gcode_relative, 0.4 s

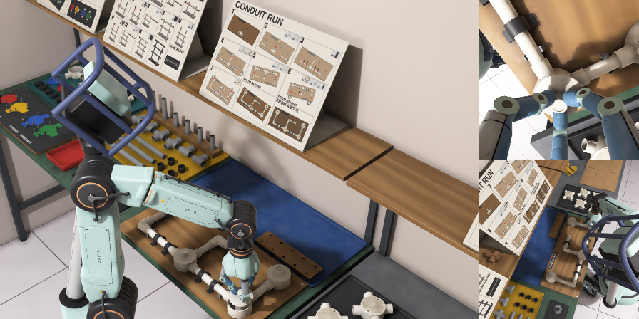R 308 -86 74, 0 2 -100, 80 -60 -1, 12, tips 0 -13 146, 11 7 145, -13 9 146. Base. Camera -88 -1115 1294, 29 76 -58, 93 -36 0

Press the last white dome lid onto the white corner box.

G91 G1 X-2.1 Y-0.9 Z-1.1 A0.1 B0.0 C-0.3 S9.7
M100 (thumb) 0.0 -7.9 7.9
M100 (index) 8.9 7.0 12.9
M100 (middle) -9.2 4.9 12.0
